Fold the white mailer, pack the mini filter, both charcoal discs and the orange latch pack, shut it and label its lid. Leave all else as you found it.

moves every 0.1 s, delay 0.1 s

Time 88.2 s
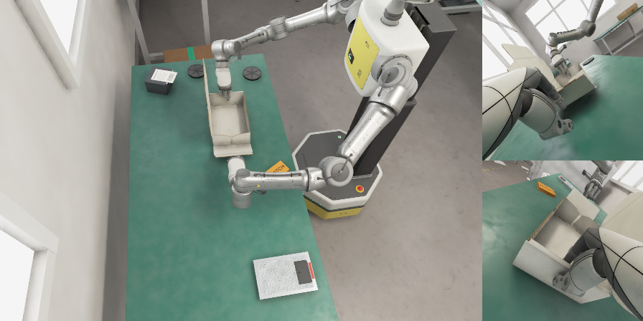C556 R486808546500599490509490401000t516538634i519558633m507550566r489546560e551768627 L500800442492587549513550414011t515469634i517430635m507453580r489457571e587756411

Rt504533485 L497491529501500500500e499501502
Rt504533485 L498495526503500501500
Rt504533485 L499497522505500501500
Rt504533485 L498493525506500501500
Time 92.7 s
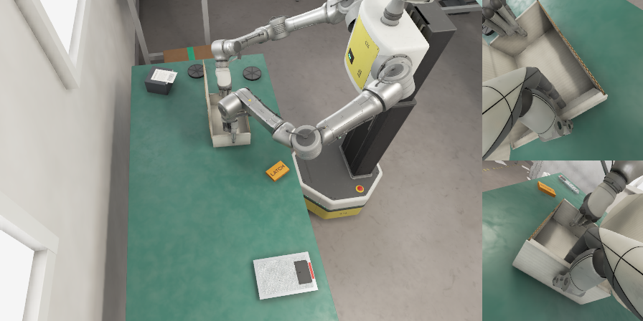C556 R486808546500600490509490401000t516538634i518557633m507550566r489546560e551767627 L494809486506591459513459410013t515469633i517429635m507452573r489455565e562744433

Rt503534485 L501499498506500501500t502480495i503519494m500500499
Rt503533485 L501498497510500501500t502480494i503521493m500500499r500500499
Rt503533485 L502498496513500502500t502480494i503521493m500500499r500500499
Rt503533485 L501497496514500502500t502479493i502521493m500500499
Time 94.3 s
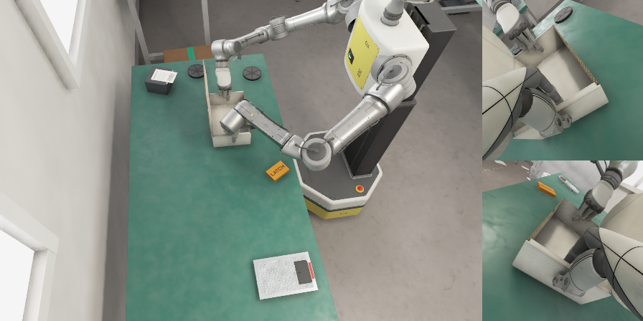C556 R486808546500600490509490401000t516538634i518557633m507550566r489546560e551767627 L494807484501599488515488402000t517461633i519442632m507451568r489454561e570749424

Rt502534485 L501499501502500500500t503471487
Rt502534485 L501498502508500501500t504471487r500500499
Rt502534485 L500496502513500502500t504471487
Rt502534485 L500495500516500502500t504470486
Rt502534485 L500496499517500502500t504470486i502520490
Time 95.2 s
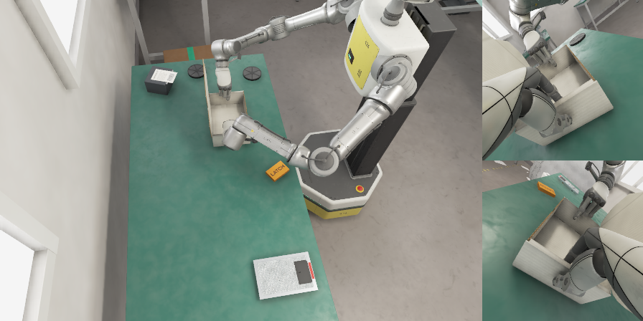C556 R486808547500600490509490401000t516538634i518557633m507550566r489546560e551767627 L494806484496598522514522404000t517461633i520441633m507451568r489454560e578756419

Rt502534485 Lt504470486i502521489
Rt502534485 Lt505470486
Rt502534485 Lt505470486
Rt502534485 Lt505470486
Rt502534485 Lt505470486
Rt502534485 Lt505470486
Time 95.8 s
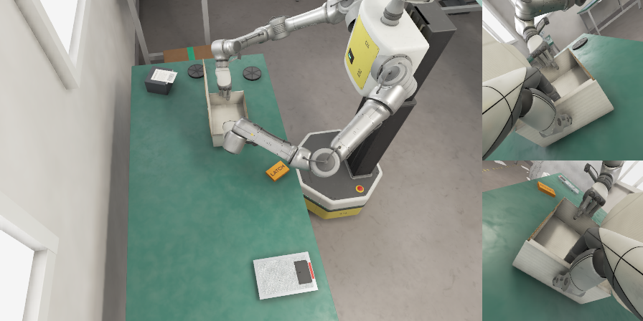C556 R486808547500599490509490401000t516538634i518557633m507550566r489546560e551767627 L494806484496597523514524404000t517461633i519441633m507451568r489454560e578756419

Rt502534485 L500500502499500500500t504473488i503519491
Rt502534485 L500503503493500499500t504476490i502515493
Rt502534485 L500505504489499499500t504478491i502513494
Rt502534485 L500507503491499499500t504481493i502512495
Rt502534485 L500509502495500499500i502510496
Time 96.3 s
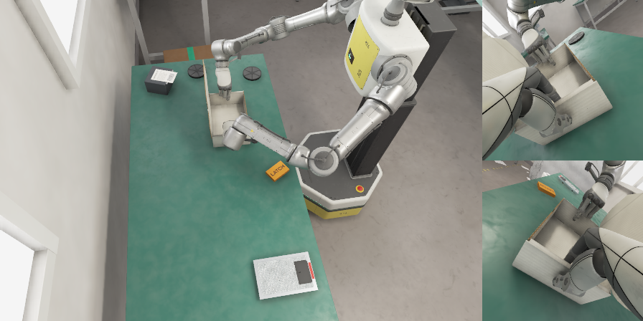C556 R486808546500600490509490401000t516537634i518557633m507550566r489546560e551767627 L494807484497599513515513402000t517461633i518441633m507451567r489454560e576754420

Rt502534485 L501512502t503483494m500500501
Rt502534485 L501514502498500499500t501484494i501511495
Rt502534485 L501514501t501484495
Rt502534485 L501514501t501485495i501510496
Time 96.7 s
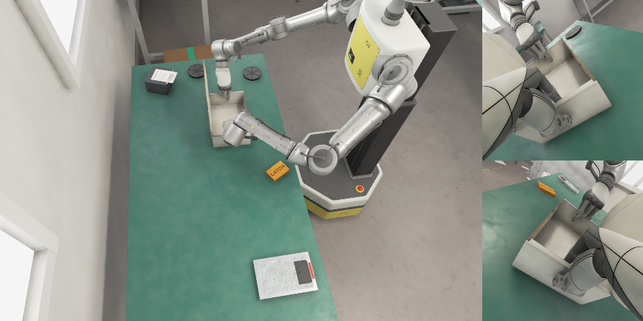C556 R486808546500600490509490401000t516538634i518557633m507550566r489546560e551767626 L494808484498600509515509402000t517461633i518441633m507451565r489454560e575754421

Rt502534485 Lt501485495
Rt502534485 Lt501484495
Rt502534485 Lt501485495
Rt502534485 Lt501485495i501509497
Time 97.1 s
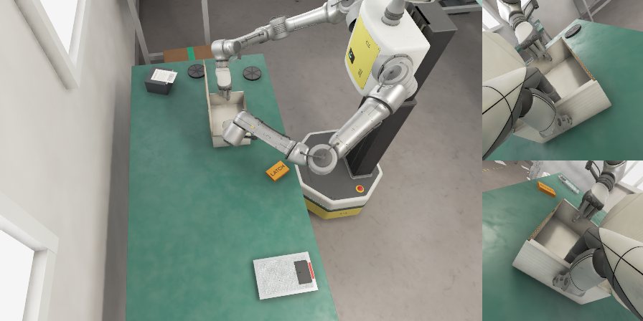C556 R486808546500600490509490401000t516538634i518557633m507551566r489546560e551767626 L494808484498600509515509401000t517462633i518441633m507451565r489454560e575754421

Rt502534485 Lt501485495
Rt502534485 Lt501485495
R502505501t501534485 L501510501t501485495
R502501502498501499500t501534485 L501502500502500499500t501485495
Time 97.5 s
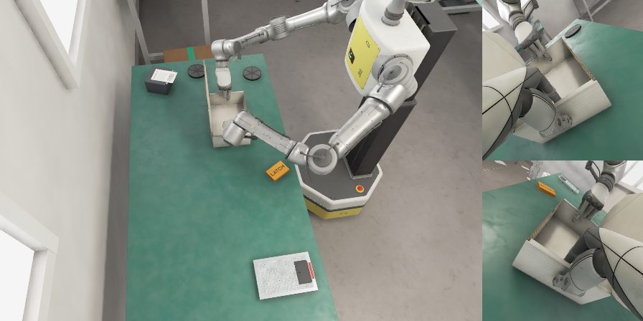C556 R486808547500600490509490401000t516538634i518557633m507551566r489546560e551767626 L494808484498600509515509401000t517462633i518441633m507451565r489454560e575754421

R503497504497501499500t500524491i503483492m500499501 L501495500504500499500t501489497i501506498m500500502
Rt500507498i501495498 L501495501503500500500t500497499i500502499m500499500
Rt500499500i499500500m500501500 Lt500501500i500501500
Rm500501500 L502497500t500501500i500500499m500500499
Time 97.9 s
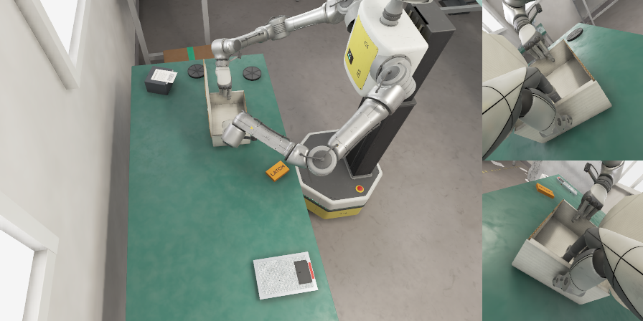C556 R487807548501599488508488401002t516537634i519559634m507550567r489546560e552768628 L494807484498599512514512402002t517462633i518440634m507450566r489454560e576754420

Rt500499500i499500500 Lt500501500
Ri499500499 Lt500501500i500500499
Rt500496499i499503499m500499501r500499501 Lt500504500i500497500m500501501r500501501
Rt499492499i498510500m500500502r500498504 Lt498508500i499490501m500502504r500502504
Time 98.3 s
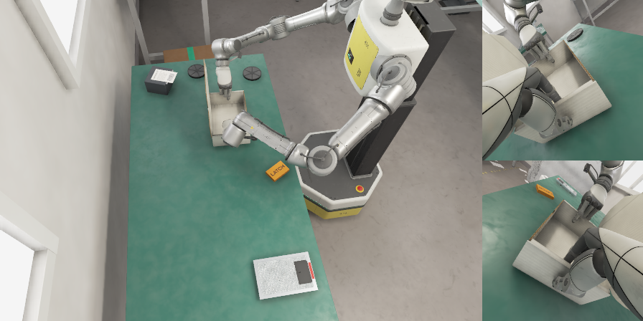C556 R487807547501599488508488401005t516535634i518560634m507551567r489546560e552768628 L494806484498599512515512402004t516464633i517438633m507451566r489454560e576754420

R501499500t499492500i498515501m500498505r500497507 Lt498510501i499485502m500502508r500501506
Rt499495501i499511502m500498506r500498507 Li499489502m500503507r500501506
Rt500499500i500504501m500497509r500499506 Lm499501508r500501506
Rm500498509r500500504 Lt500502500m499500507r500501505
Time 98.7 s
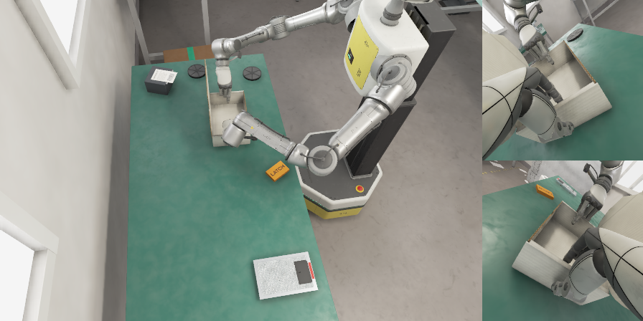C556 R487807547501599487508487401017t515527634i516574635m507548573r489543568e552768628 L494806484498599512515512402019t515474634i516424636m507454575r489456567e576754420

Rt500501500m499499508r500500503 Lm500500503
Rm499500508 Lm500500503r500500502
Lm500499503
Rm500501507
Rm500502507 Lm500499504
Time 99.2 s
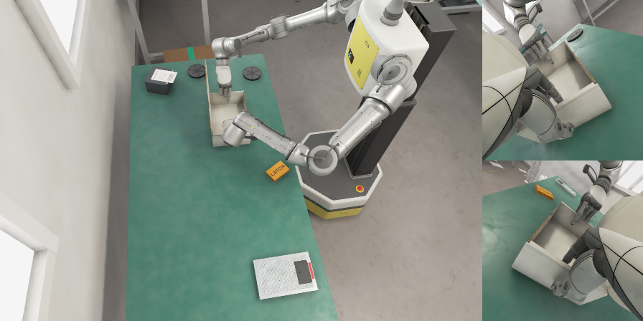C556 R487806548500599487508487401015t515528634i517573635m507545578r489543571e552768628 L494806484498599512515512402020t514475634i516424636m507454578r489456571e576754420

Lm500499504
hold
Rm499503507 Lm499498504
R501503499
R502495500500500499500m499504507 L500493501501501500500
R502485501499501499500m500504507 L499483503
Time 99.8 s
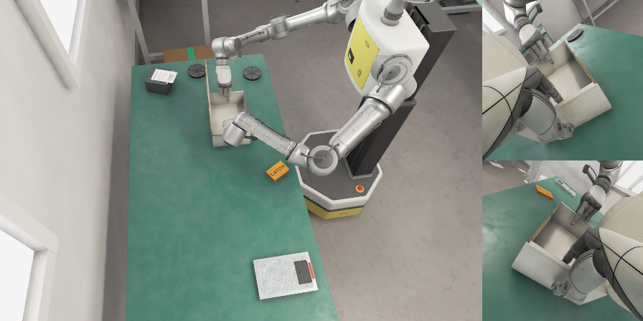C556 R487805548500599487508487401015t515528634i517573635m506546581r489543571e552767629 L494806484498599512514513402020t514475634i516424636m506453580r489456571e576754420

R502473501 L500471502501501500500m500500501
R502464501t500502500m500499497 L502462501501500500500t500501500i500499500m500501498
R503465498500502500500t501504500i500497500m500498495 L505465498501498500500t500502500e500484491
R504472494499505500500i500496500m500498495 L507474495502495500500
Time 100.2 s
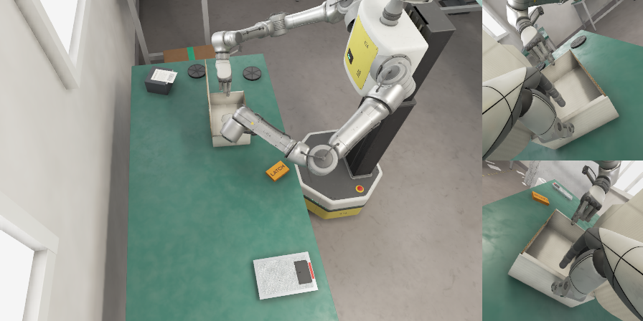C556 R487794548501599486506486401015t515529634i517573635m506549584r489543571e550763631 L494793485498599514514514402021t514475634i517423636m506453582r489456571e576748417

R506484490499510500500 L509484491504490501500t500501500
R507493486499514500500t500506499i500496499m500499498 L511493488505485502500
R509497484499517500500t500501500i499501500m500500499 L514499486506483503500
R510497483499518500500t500503499i500498500 L515500486506483503500
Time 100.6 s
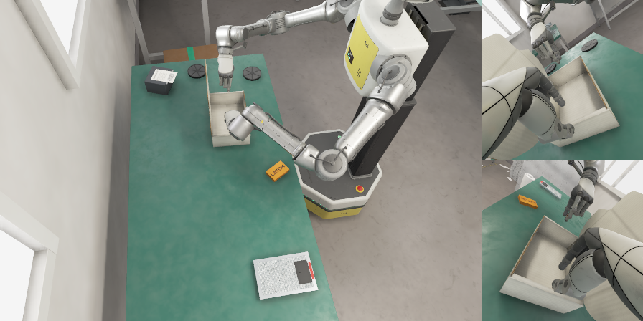C556 R489788543498599485490485402007t516534634i517568635m506547580r489543571e553766632 L498787481493598518530520407022t514476634i517423636m506453581r489456571e587749407

R510498482498517500500t501508497i501492498m500500498r500501498 L515501486506483503500
R509499482498517501500t500498500i500500501m500500501r500500501 L515501487507483503500
R509500483498517501500m500500501r500500501 L515501487507483503500
R509498483498517502500 L515501487506484503500
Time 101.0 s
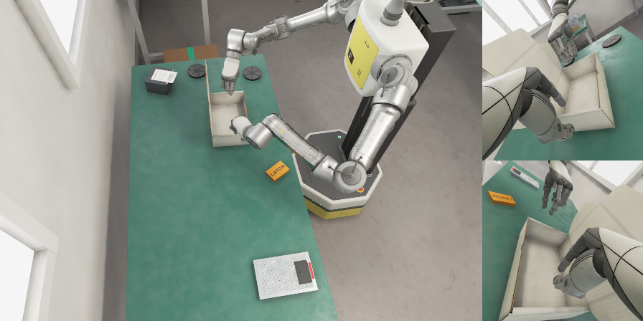C556 R493787535494599484464483408003t516537633i517565635m507547580r489543571e557773629 L503788475483595525552530420022t514476634i517423636m506453581r489456571e602753399

R509498483498517502500 L515501488506485505500
R510499483497517503500 L514501489507485508500
R510499483497517503500 L514502489507486510500
R510499483497517503500 L514502490506486510500
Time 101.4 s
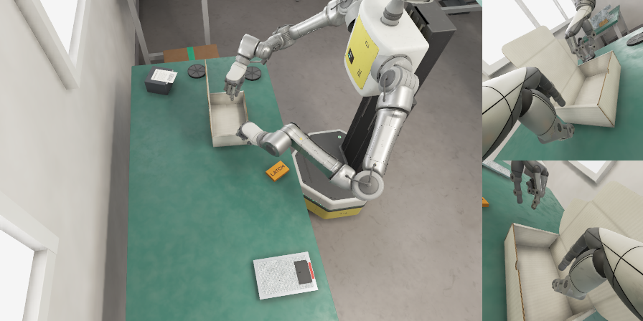C556 R496787528487598482443478421009t516533634i517568636m507547580r489543571e562782620 L509788470468591528565542437022t514476634i517423636m506453581r489456571e619763397

R509499483497517503500 L514502490506486510500
R508499484497517503500 L513502490507486510500
R506499490498511502500 L513502490506486510500
R503500497 L513502490506485510500
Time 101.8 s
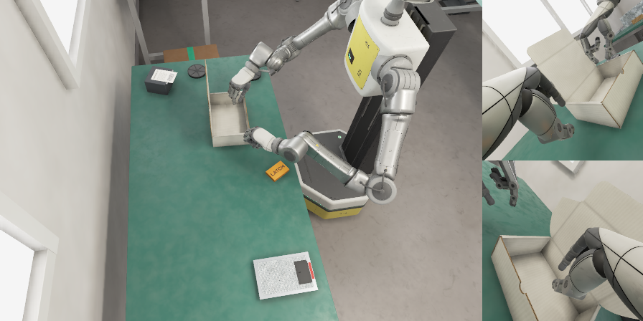C556 R499786520479596482426472439009t516533634i517568636m507547580r489543571e568790609 L514788465450582529569558456022t514476634i517423636m506453581r489456571e637780407

L513502491506485510500
L512503492506486509500
L508503494504490506500
L503502498
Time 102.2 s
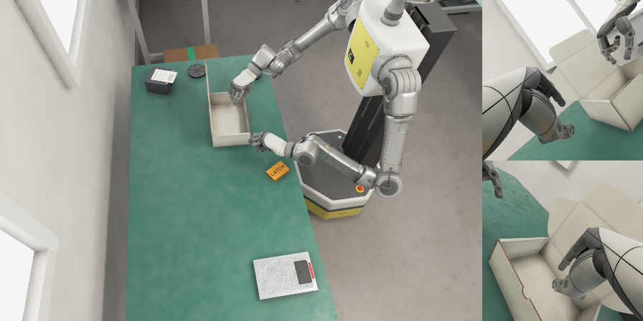C556 R500786520478596482425472440009t516533634i517568636m507547580r489543571e568790609 L519788460434571524567570476022t514476634i517423636m506453581r489456571e651795425

hold
L500500501
hold
hold
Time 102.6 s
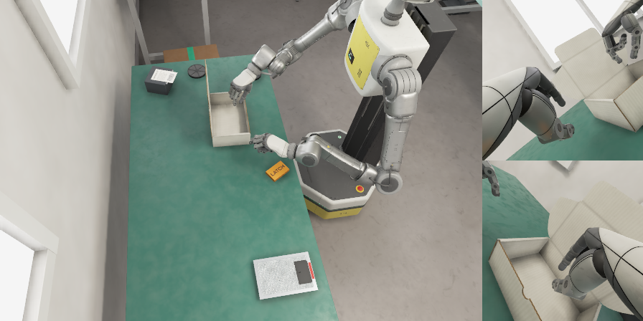C556 R500786520478596482425472439009t516533634i517568636m507547580r489543571e568790609 L519788460433571523567571478022t514476634i517423636m506453581r489456571e651796426

L501499502
R501498502 L501499502
hold
R501499501
hold
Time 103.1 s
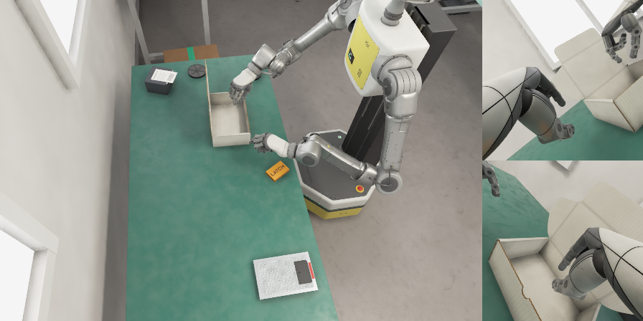C556 R500786520478596482425472439009t516533634i517568636m507547580r489543571e568790609 L519788460433571523567571477022t514476634i517423636m506453581r489456571e651796426

hold
B501502502
L501499501 B502510511
B504523523
B507535536
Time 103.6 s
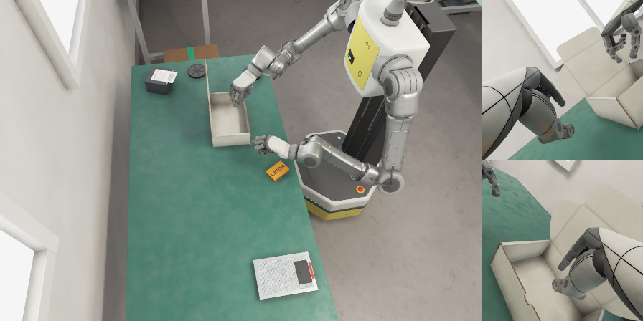C556 R500786512479596480428472437009t516533634i517568636m507547580r489543571e565790602 L521788452432571520568571479022t514476634i517423636m506453581r489456571e655796421

B509545547
B509554556
B510560561
B511562564
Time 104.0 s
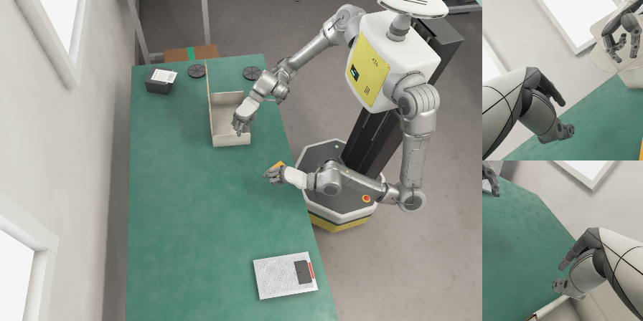C556 R507786463483596478439472426009t516533634i517568636m507547580r489543571e556790564 L537788408430571509570571491022t514476634i517423636m506453581r489456571e674796400

B510562565
B510560563
B509556558
B508548550
